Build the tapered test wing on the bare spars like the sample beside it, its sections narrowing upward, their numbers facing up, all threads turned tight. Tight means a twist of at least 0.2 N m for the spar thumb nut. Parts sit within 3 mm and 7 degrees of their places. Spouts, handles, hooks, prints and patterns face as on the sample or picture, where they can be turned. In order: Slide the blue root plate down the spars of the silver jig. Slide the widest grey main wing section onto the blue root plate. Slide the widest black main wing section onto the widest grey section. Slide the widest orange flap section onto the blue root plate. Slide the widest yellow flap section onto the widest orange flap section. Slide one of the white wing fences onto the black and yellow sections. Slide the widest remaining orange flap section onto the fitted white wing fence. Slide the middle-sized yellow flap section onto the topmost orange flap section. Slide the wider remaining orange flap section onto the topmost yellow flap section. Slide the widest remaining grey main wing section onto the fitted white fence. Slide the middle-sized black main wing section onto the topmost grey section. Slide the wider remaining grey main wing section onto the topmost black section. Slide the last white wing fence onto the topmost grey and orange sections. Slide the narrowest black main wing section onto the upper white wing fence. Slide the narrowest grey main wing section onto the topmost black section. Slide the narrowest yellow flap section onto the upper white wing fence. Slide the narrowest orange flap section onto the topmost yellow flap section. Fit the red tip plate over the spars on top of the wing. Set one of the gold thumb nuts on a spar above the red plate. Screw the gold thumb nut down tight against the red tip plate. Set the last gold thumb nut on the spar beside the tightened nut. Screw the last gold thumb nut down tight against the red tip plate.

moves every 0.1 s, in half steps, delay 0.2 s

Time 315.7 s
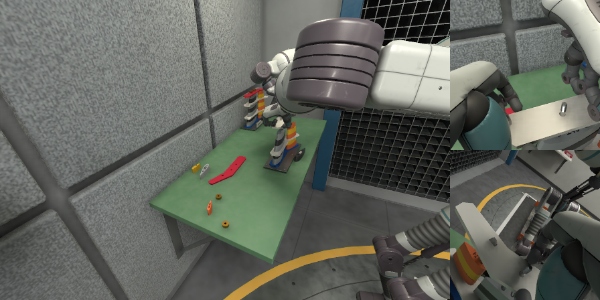C530 R574597495501600498588498452027t524526634i525589636m509556578e651531534 L560600471524589539586499449033t523478637i524406638m509445593e545515329

Lt500498503i501504500m500500498
Lt500494501i501507498m500501496
Lt500490499i501510497
Lm500500496
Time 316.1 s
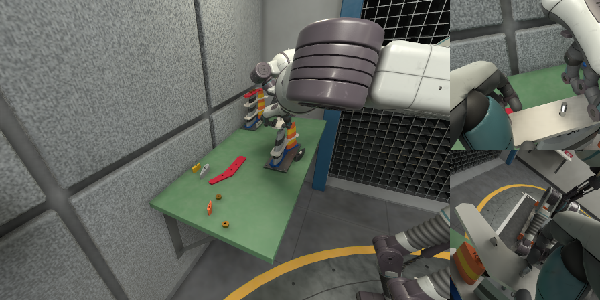C530 R574597495501600498588498452027t524526634i525589636m509556578e651531534 L560600471524589539586499449030t524477636i524408636m509445593e545515329

Lt501490494i501510496m500500496
Lt501490494m500500496
Lm500500496
Lt501490497i501509498m500500496
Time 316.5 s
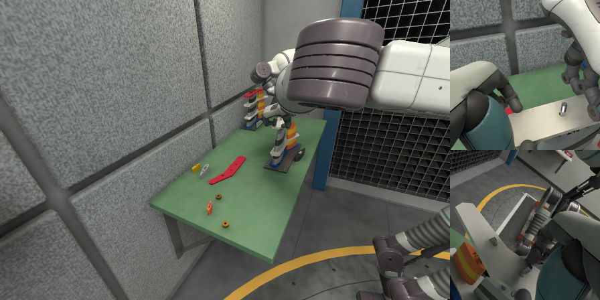C530 R574597495501600498588498452027t524526634i525589636m509556578e651531534 L560600471524589539586499449027t524475636i525410636m509446588e545515329

Rt501517494i503483493 Lm500500496
Rt500505499i501495499
Rt500499500i500501500 Li501509497m500499497
hold
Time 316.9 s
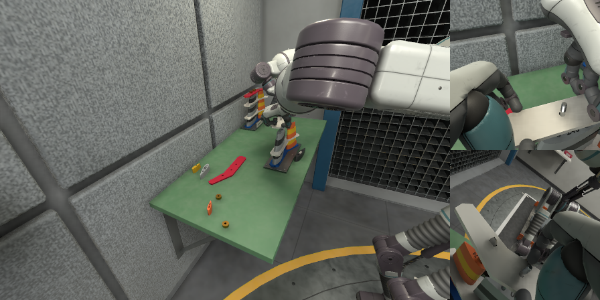C530 R574597495501600498588498452027t524525634i525589636m509556578e651531534 L560600472524589539586500449027t524475634i525410635m509446583e545515329

Rt500499500i500502500
Rt500497500i499504499m500499504
Rt498495505i498506504m500498508 Lt500489497i502511497m500499499
Rt496495507i498506506m500499510
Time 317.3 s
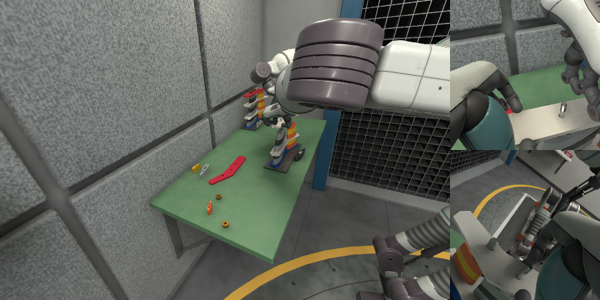C530 R574597495501600498588498452028t524525635i525590636m509556578e651531534 L560600472524589539586499449027t525475634i525410635m509445580e545515329

Rt499497505m500499509
Rt498499502m500500507
R500498500 L500502500
R500490500t499500500 L500508502
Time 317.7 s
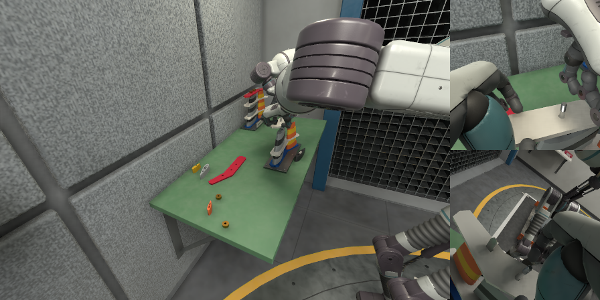C530 R574597495501600498588498452036t521519641i523597642m509554588e651531534 L560600471524589539586499449027t525475634i525410635m509444579e545515329

R500478500t502500500 L500518502
R500458500 L500534500
R500444500 L500546500
R498450500 L498544500
